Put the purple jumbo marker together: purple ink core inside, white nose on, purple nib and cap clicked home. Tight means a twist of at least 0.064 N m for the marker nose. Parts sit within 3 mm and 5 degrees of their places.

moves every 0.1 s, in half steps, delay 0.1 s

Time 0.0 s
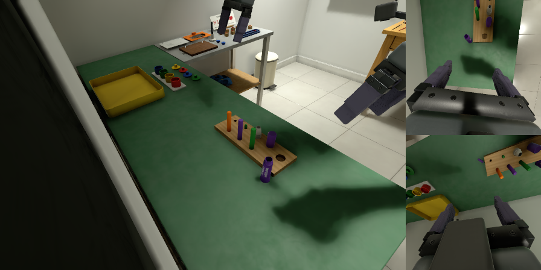C542 R519556437468594488544503410094e566435491 L570562328470594518589520542094e669542330

hold
B501495500
B502482500
B504466500
B505455501
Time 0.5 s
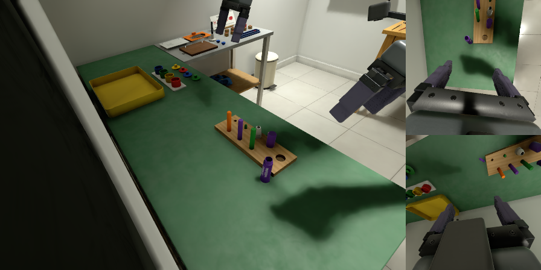C542 R516557440469594488544503410094e564435493 L567562331470594518589520542094e667542332

B506451501
B505456500
B504468500
B502485500
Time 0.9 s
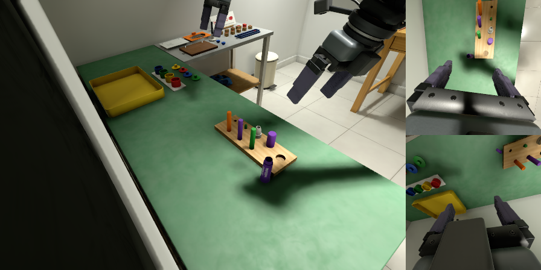C542 R502556456468594488544503410094e551435508 L553562347470594518588520542094e653542347

hold
hold
hold
hold
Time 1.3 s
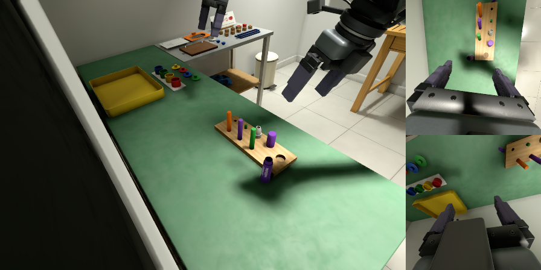C542 R501556457469594488544503410094e548435511 L552562348470594518589520542094e651542350

hold
hold
R500504500 L500504500
R500514500e500514500 L500514500e500514500
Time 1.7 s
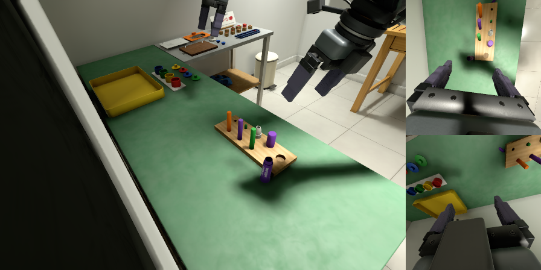C542 R501556457468594488544503410094e548435511 L552562348470594518589520542094e651542350

R500530500e500530500 L500530500e500532498
R502540500e502540500 L500538500e498542498
R500534500e502536500 L500534500e498538498
R498522500e502522500 L500522500e500526500
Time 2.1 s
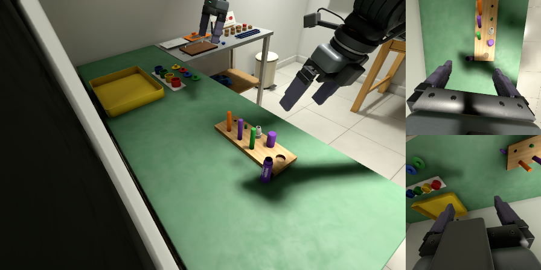C542 R501563457469594488544503410094e548441511 L552569348470594518589520542094e651547350

hold
hold
hold
L500502500
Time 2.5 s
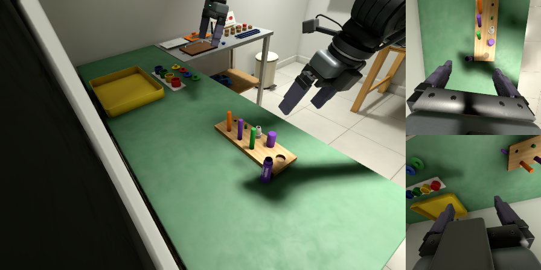C542 R501565457468594488544503410094e548444511 L552571348470594518589520542094e651551350

hold
R500500500494520497500 L502502500500498502466
R500500500481560492500 L504506500497496506500
R502500500469590489500 L508510499493492511500
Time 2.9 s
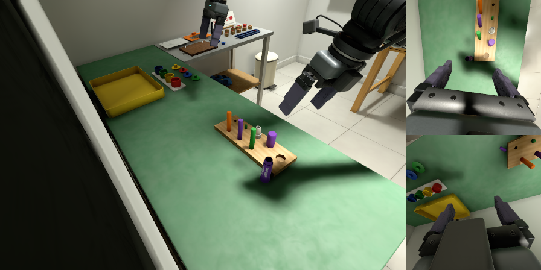C542 R501565457468594488532499405094e548444511 L552571348469593518588521543094e651551350

R502500500465600486500 L514516499488486517500
R500500500465602486500 L518520500488482523500
R500502500465602486500 L520524498489480529500
R500500500465602486500 L518524498491480531500
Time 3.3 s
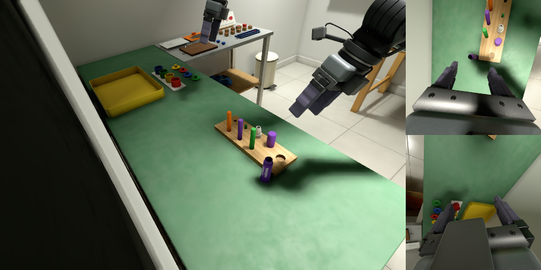C542 R501565457468594487458474413094e549445512 L555575348454589506578537550063e663552346

R500500500467602485500 L516526498493478531500
R500502496473584487460 L513530491495478532500e578484524
R505506488483548494460 L511532487499480532500e575480528
R511514473488524499460 L510534485503482532500e566478521
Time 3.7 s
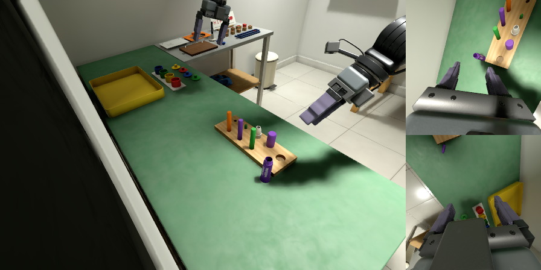C542 R501565457468594488413466465094e550447513 L558581347434575493558556559060e681549348

R517522454488522499500 L506538485507484533500e554482506
R520528440486526499500 L500538480511486533500
R521532434482528498460 L498538478517490532500
R523532432480530498500 L494538477521492530500
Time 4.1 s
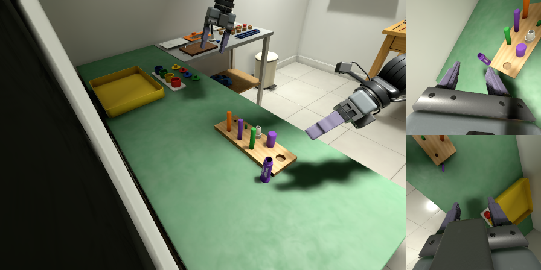C542 R505571446467593484408464485058e546455512 L559590343419558489536563569060e692546350

R525532432482530498500 L490538477525494529500
R525534432482530496500 L486538478528498525500
R525534432480530496500 L484538480530500523500
R523532432480530496500 L484536482530504521500
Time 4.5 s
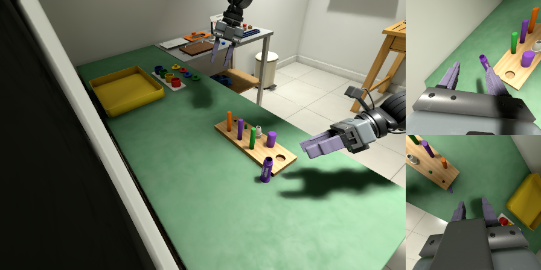C542 R510578431464591479407466512040e541469510 L557598338409542496521553582060e693546345

R525532432480530496500 L484534484532506517500
R525532430480530496500 L481534486533508514500
R523534432481530494500 L481534492533510512500
R523534434481530494500 L482532500533512510500e450512475
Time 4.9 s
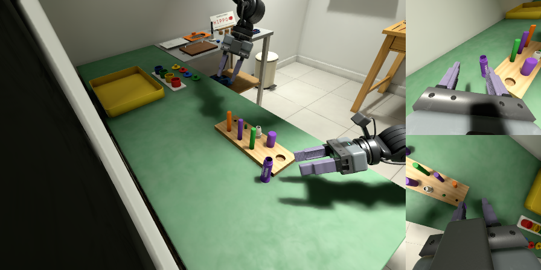C542 R516585415462589474412473538040e538485505 L553606335405530510520534592060e686548339

R525532432479528494500 L483530506533514510500e443512488
R525532432479528494500 L484528514533516508500e437512491
R525532432479528494500 L488524521532516505500e437508487
R523530434479528494500e506564460 L492518519526514505500e445504486
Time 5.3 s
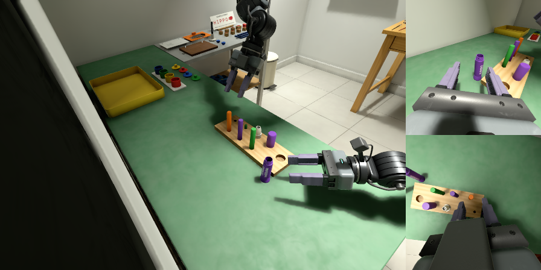C542 R521593400459586469422485561040e538501498 L549613337405519526529511595060e674551336

R523530438481526492500 L496512516518512502500e459502488
R520526448485520492500 L497506512510506501500
R514518463488514495500 L497502506504502500500
R508510481492508497500
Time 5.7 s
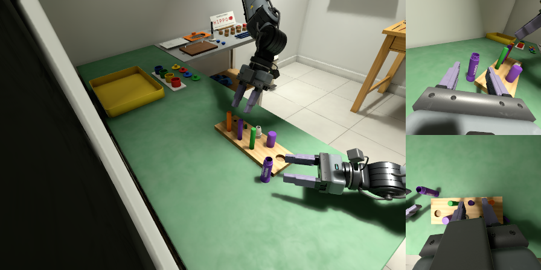C542 R525599387458584465434498575040e540514489 L549615340407514534535500594060e665551334

R503504492
R500500498
hold
hold
R494518497 L485508506500500500484
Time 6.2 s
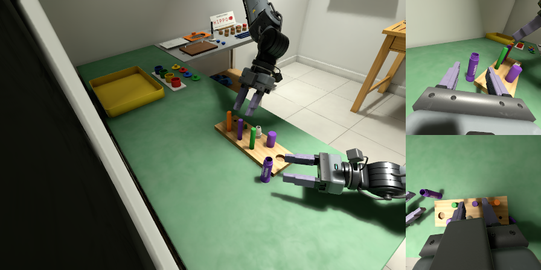C542 R526599386458583464435500576040e541516488 L548615340407514535535500594060e665551333

R487534493500502500500 L466514513e451500505
R485536490 L454516517e437498505
R489530491 L452516517e438496497
R496520498 L460516514
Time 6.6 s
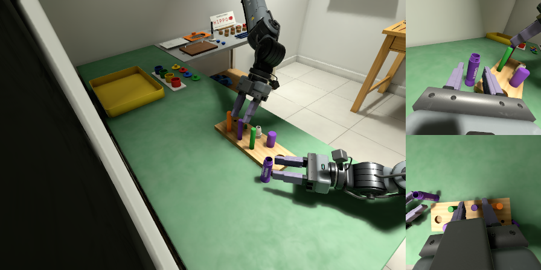C542 R523606384457583464436500577040e541519485 L541618343407514535535500594044e656551334

R500506498 L471512511
L483508506
hold
hold
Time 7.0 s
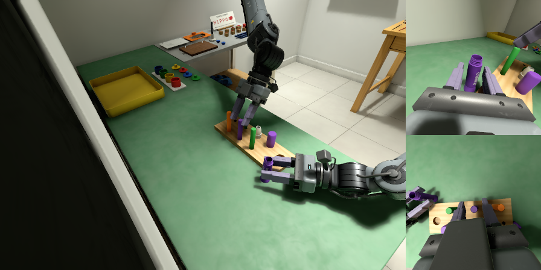C542 R523608384457583464436500577040e542521484 L536620345407514535535500594044e647550333

R500500500500500500473 L502500500500500500460
L500500500500500500460
L500500500500500500460
hold
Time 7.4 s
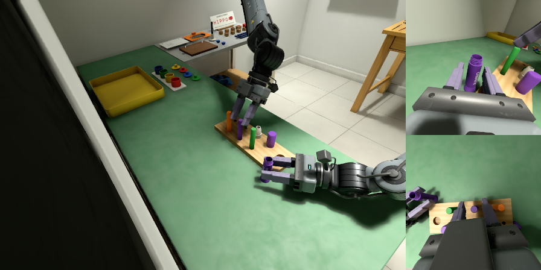C542 R523608384457583464436500577040e542520484 L536620345407514535535500594044e647550333

hold
L500500500500500500470
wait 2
R500498500
R500490500
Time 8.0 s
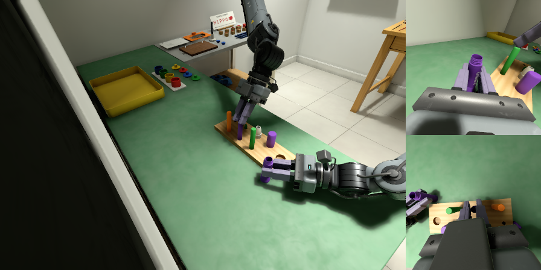C542 R523608384457583464436500577015e542520484 L536620345407514535535500594025e647550333

R500478500
R498462498
R499448490500498500500
R495446469500492500500
